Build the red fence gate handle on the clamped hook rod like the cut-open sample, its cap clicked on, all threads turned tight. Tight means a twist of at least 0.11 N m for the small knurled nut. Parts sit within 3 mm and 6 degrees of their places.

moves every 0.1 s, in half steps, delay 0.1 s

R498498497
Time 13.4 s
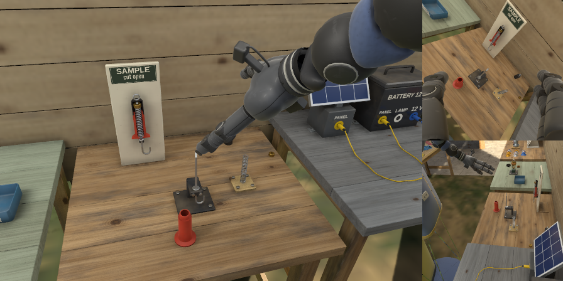C535 R511571376458565563550459576152t500408677i515590678m485590678e601440376

hold
hold
R501498497
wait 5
Rt500501500i500499500m500499500
R498500497t500509500i500491500m500491500
R496504498t500512500i500488500m500488500
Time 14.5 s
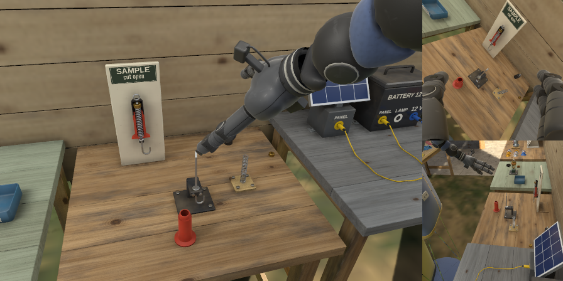C535 R511571376458565563550459576152t500409677i515589678m485589678e601440376

R495510499t500511499i500489499m500489499
R492514498t500508499i500490499m500490499
R490520499497502499500t500506500i500489500m500489500
R490524499492502498500t500506500i500488500m500488500
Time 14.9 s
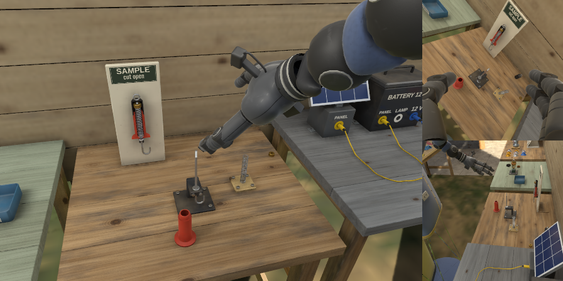C535 R510575376458566563550459576124t500425677i515571678m485571678e598442377

R488528500489504497500t500506500i500488500m500488500
R487528501487504498500t500507500i500488500m500488500
R487528501486506496500t500508500i500488500m500488500
R487528501485506497500t500509500i500488500m500488500
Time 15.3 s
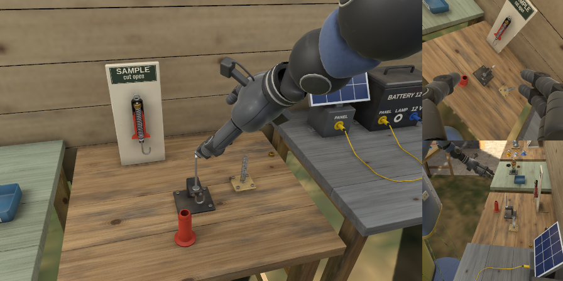C535 R507581376462572558552465578101t500433677i515556678m485556678e596447383

R488528500485506497500t500509500i500488500m500488500
R488528500485504497500t500509500i500488500m500488500e499524538
R487528501485504497500t500510500i500488500m500488500e499526538
R488528500485506497500t500510500i500495500m500495500
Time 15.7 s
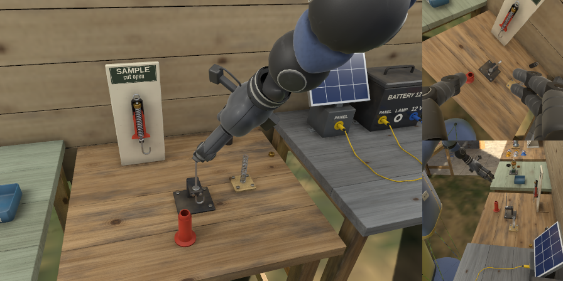C535 R505588377466579551554473579074t500445677i515541678m485541678e595452391

R488528500485506497500t500511500i500495500m500495500
R487526501485506497500t500512500
R487528501483506499500t500503500i500499500m500499500
R487528501484504500500t500506499i500493499m500493499
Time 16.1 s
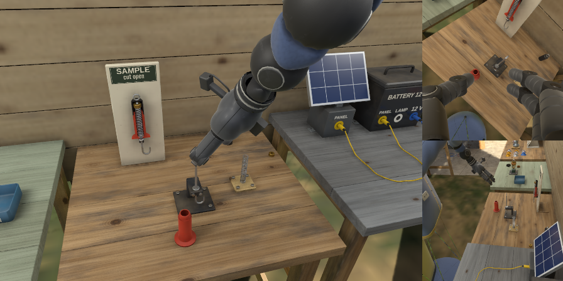C535 R502594377469585543558481579058t500457677i515537678m485537678e594458399

R487528501484504500500t500504500i500499500m500499500
R487528501484506500500t500505500
R487528501484506500500t500508499i500496499m500496499
R489528502484506500500t500502500i500501500m500501500
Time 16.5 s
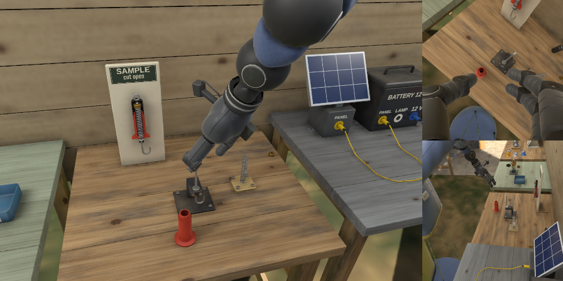C535 R499601378471590534561490579049t500463676i515535678m485535678e594466408

R489528502486504499500
R487530501486504499500
R487528501488504500500e498532529
R488526500492504502500t500499500
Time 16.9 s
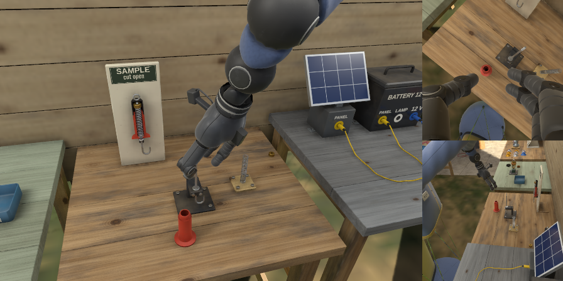C535 R497607379473593525564498577050t500463676i515536678m485536678e594473415

R490520499
R493516500498500501500
R495510499
R496506498
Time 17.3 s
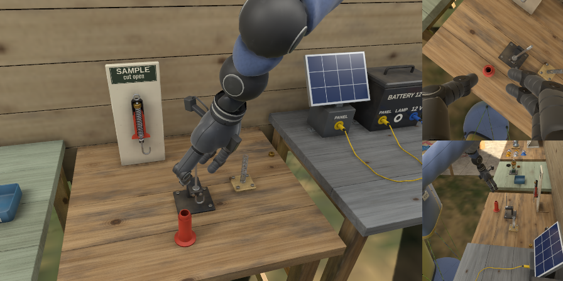C535 R495611379472593524564500577051t500463676i515536678m485536678e593476417

R498502497
hold
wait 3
R500498496
R499498494
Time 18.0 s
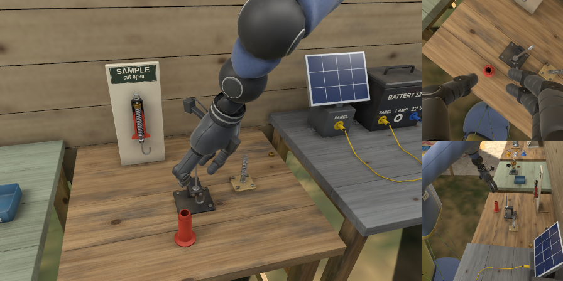C535 R495612379472593524564500577051t500462676i515536678m485536678e592476417

hold
hold
hold
R496506498
R491518501
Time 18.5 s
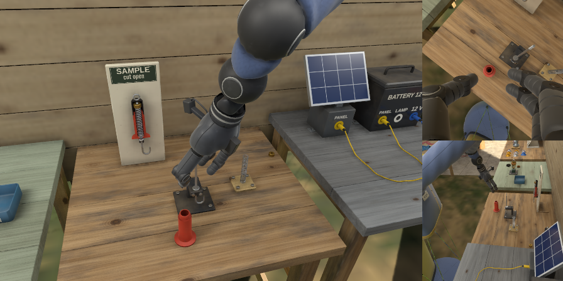C535 R495612378472593524564500577051t500462676i515536678m485536678e592477417

R483540503
R478558502
R474574504499500498500e455552510
R476580503e455556510
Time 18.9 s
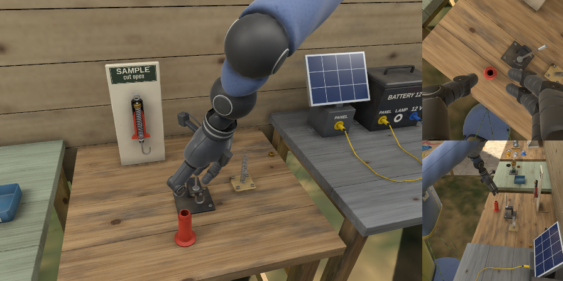C535 R491624380473593523564500577051t500462676i515536678m485536678e584485418

R482574501e462554511
R488560500e472548512
R495542499e482534508
R499526498
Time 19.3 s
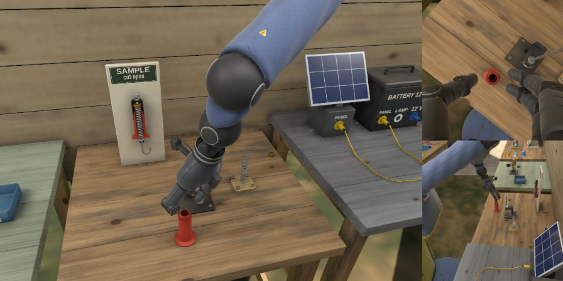C535 R488637380473594523564500577051t500462676i515536678m485536678e577494419

R501512497
hold
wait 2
R500506500t500505500i500495500m500495500
R500518500
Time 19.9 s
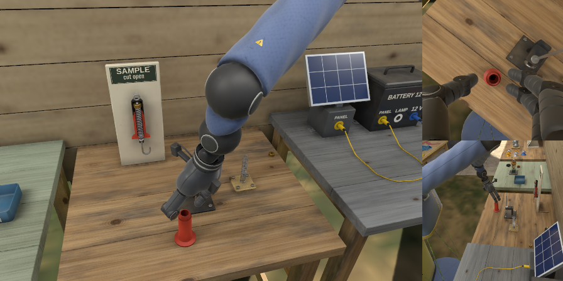C535 R488639380473593523564500577051t500463676i515536678m485536678e576496420

R500534500
R499544498501500502500t500504500i500497500m500497500
R499544498t500501500i500500501m500500501
R501538497i500500501m500500501
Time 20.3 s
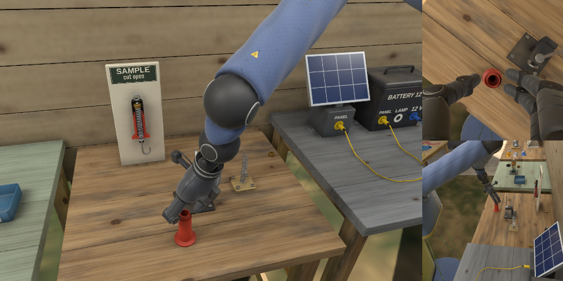C535 R488646380472593523564500577041t500468676i515531678m485531678e574500421

R501526497
R501518497i500499499m500499499
R501508497
hold
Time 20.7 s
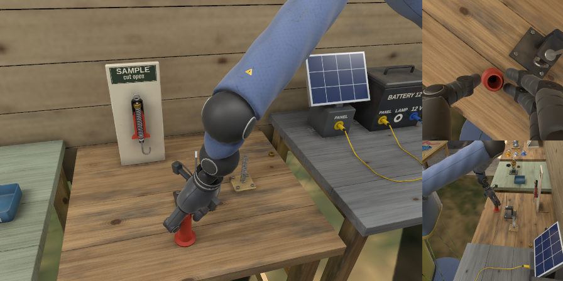C535 R488653380472593523564500577040t500468676i515530678m485530678e572505422

hold
Rt500504500i500497500m500497500
Rt500505500i500496500m500496500
hold
R499498498t500505500i500496500m500496500
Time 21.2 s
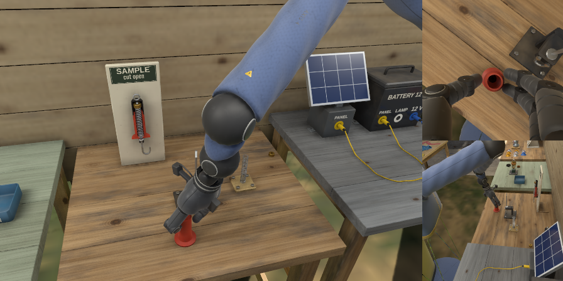C535 R488653380472593523564500577033t500472676i515527678m485527678e572505422

Rt500504500i500496500m500496500
Rt500505500i500496500m500496500
Rt500502499i500499500m500499500
Rt500507497i500495498m500496498
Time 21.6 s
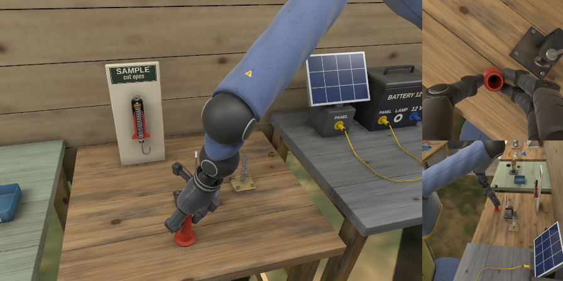C535 R488653380472593523564500577027t500475677i515525678m485525678e572505422

Rt500512495i500491497m500491497
Rt500514495i500490497m500490497
Ri500490497m500490497
hold
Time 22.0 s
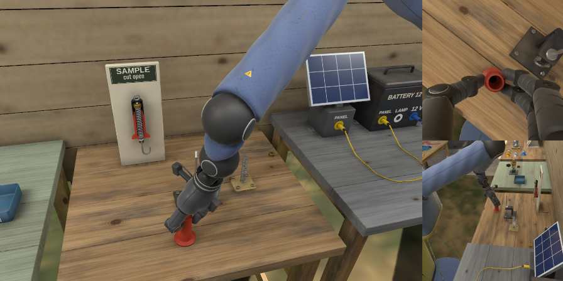C535 R488653380472593523564500577025t500477676i515524677m485524677e572505422

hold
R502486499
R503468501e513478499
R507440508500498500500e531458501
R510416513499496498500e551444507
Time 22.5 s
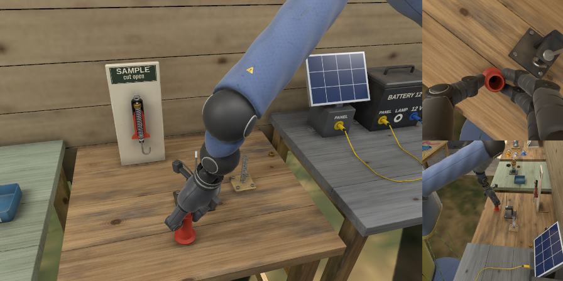C535 R488649381472593523564500577024t500477676i515524677m485524677e575500421

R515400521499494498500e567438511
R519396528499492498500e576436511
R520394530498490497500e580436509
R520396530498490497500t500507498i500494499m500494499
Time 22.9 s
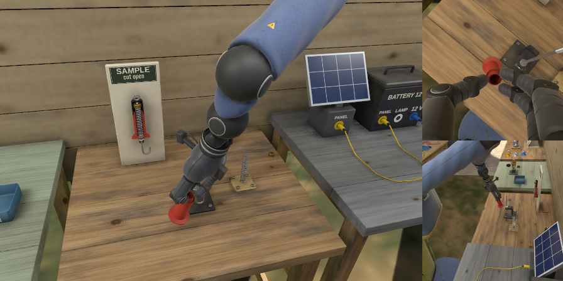C535 R492628386472593521560500580007t500487672i515516675m485516675e590486423

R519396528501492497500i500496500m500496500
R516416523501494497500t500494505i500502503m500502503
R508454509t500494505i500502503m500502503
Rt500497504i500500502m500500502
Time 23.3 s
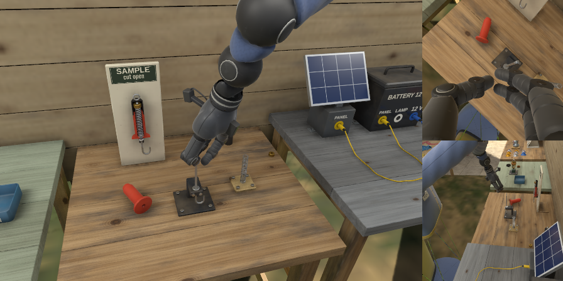C535 R496609392472594520556499583004t500488674i515514677m485514676e603477423

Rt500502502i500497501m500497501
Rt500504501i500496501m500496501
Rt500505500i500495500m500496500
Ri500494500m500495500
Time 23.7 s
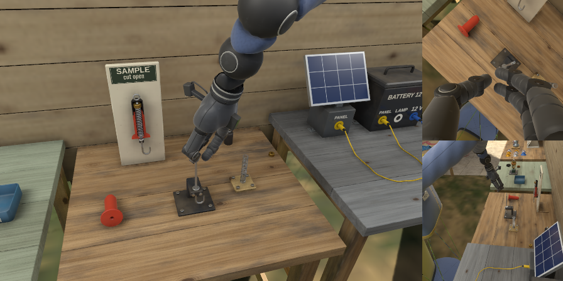C535 R496609392472594519556499583001t500489677i515512678m485512678e603477423

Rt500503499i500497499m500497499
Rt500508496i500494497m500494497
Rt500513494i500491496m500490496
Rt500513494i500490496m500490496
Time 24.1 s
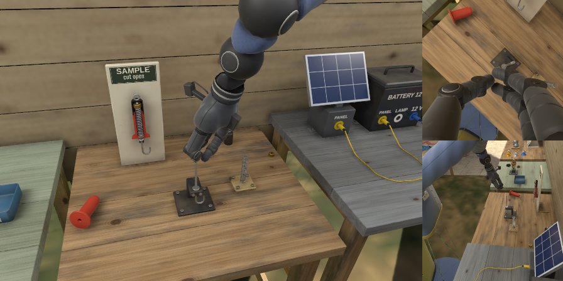C535 R496609392472594520556499583000t500494675i515507677m485507677e603477423

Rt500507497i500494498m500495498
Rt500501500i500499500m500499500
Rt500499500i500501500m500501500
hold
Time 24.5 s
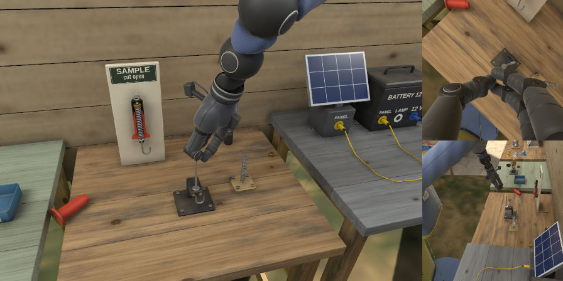C535 R496609392472594520556499583000t500494675i515507677m485507677e602477423

Rt500501500i500499500
Ri500499500m500499500
R495498499t500497501i500503501m500503501
R484498500t500483502i500515501m500515502
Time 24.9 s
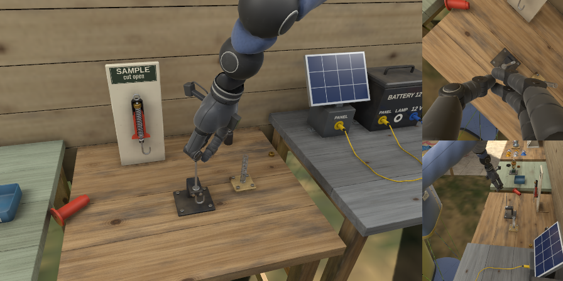C535 R495609392472594520556499583000t500493676i515508678m485508677e602477423

R467500503t500474501i500526501m500522501
R452502505500498500500t500474500i500524500m500524500
R436504510500496500500
R424504512501494502500
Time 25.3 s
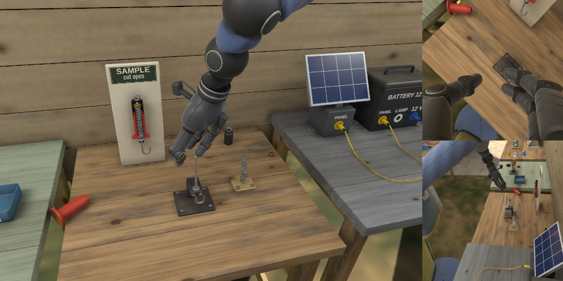C535 R486610394472594519555499584046t500465677i515533678m485533678e596480422

R416504515501494502500i500503500
R414502516501494502500
R414504516502492503500e450522483
R415504513502492503500
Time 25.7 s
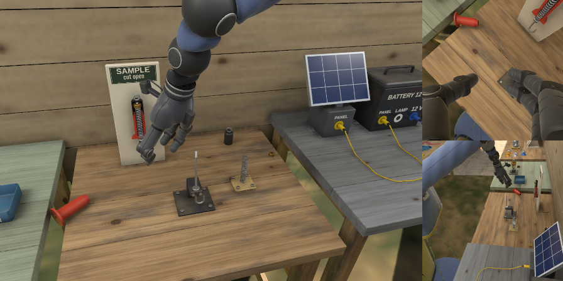C535 R468611397471594518550499586051t500463677i515536678m485536678e585484419

R415502513502494503500
R416502515502494503500
R422504514499494503500
R433502512499496503500
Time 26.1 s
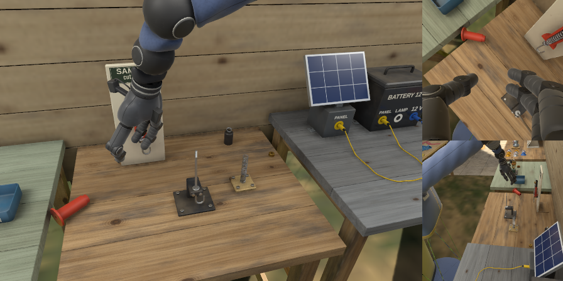C535 R450613401469594516546500589051t500463677i515536678m485536678e575489414

R451500508
R472498503
R487498501
hold
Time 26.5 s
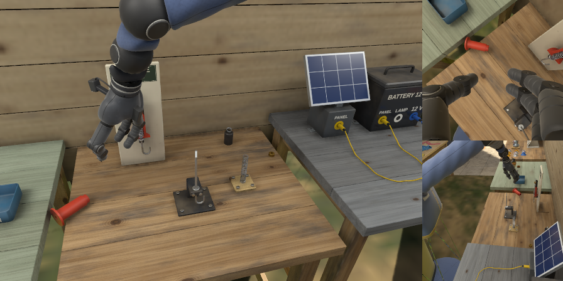C535 R443613402469594516546500589051t500463677i515536678m485536678e570492412

hold
hold
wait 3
R502496499
hold
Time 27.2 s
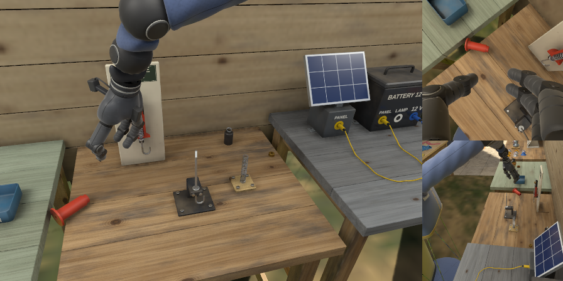C535 R443613402468593516546500589051t500463677i515536678m485536678e570492412

hold
hold
B500502500
B503511500
B506526499
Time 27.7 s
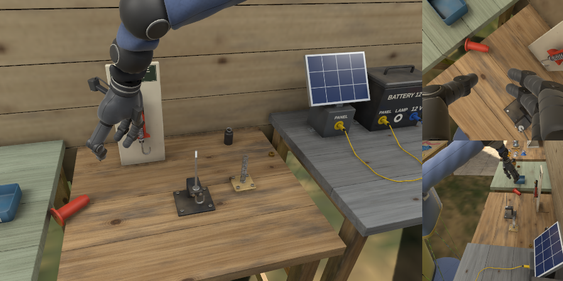C535 R442612402468593516546500589051t500463677i515536678m485536678e568492412

B509541499
B511550499
B513553499
B512549499
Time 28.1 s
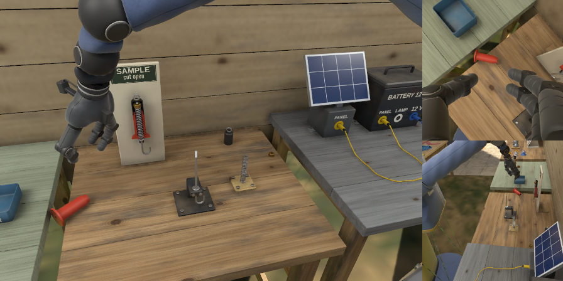C535 R421613397469594516546500589051t500463677i515536678m485536678e549492406

B509539499
B505524499
hold
hold
